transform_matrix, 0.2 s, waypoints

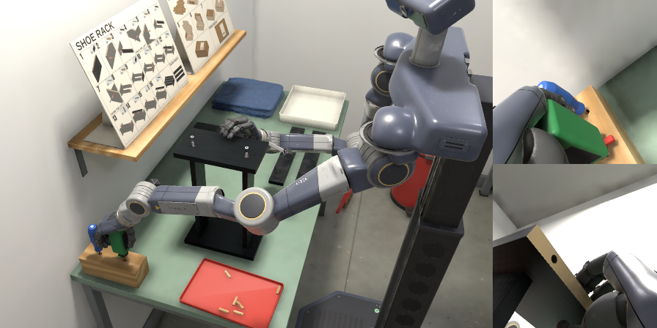R 499 39 369, 44 90 1, 0 -1 100, 32, tips 15 23 124, 21 70 125, 4 70 125, -13 70 122, -28 73 109. L 741 315 156, 0 2 -100, -100 2 0, 48, tips 15 -15 124, 21 -78 126, 4 -78 125, -13 -78 122, -27 -80 109. Base. Camera 153 1005 1093, 23 -75 -62, -96 -30 0
right matrix: -0.898 -0.001 0.439 0.499 0.439 -0.005 0.898 0.039 0.001 1.000 0.005 0.369; gripper: 0.032; thumb: 0.015 0.023 0.124; index: 0.021 0.070 0.125; middle: 0.004 0.070 0.125; ring: -0.013 0.070 0.122; little: -0.028 0.073 0.109
left matrix: -0.015 -1.000 -0.001 0.741 -1.000 0.015 0.016 0.315 -0.016 0.001 -1.000 0.156; gripper: 0.048; thumb: 0.015 -0.015 0.124; index: 0.021 -0.078 0.126; middle: 0.004 -0.078 0.125; ring: -0.013 -0.078 0.122; little: -0.027 -0.080 0.109
base: 0.000 0.000 0.000

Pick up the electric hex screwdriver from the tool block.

right matrix: -0.898 -0.001 0.439 0.499 0.439 -0.005 0.898 0.039 0.002 1.000 0.005 0.369; gripper: 0.026; thumb: 0.015 0.026 0.124; index: 0.021 0.066 0.125; middle: 0.004 0.066 0.125; ring: -0.013 0.065 0.122; little: -0.028 0.068 0.109
left matrix: -0.015 -1.000 -0.002 0.741 -1.000 0.015 0.016 0.315 -0.016 0.002 -1.000 0.155; gripper: 0.043; thumb: 0.015 -0.014 0.124; index: 0.021 -0.072 0.126; middle: 0.004 -0.073 0.125; ring: -0.013 -0.073 0.122; little: -0.027 -0.076 0.109
